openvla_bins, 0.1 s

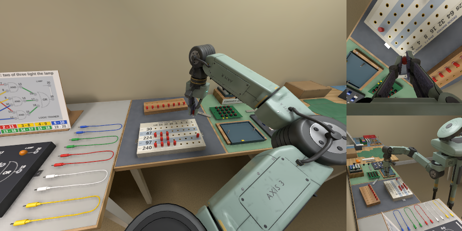R 101 -22 564, 0 76 65, -80 -38 46, 9. Base. Head -8 40. Camera 461, 0 -77 -64

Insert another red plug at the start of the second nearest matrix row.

129 136 124 128 129 128 1 128 128 128 128 128
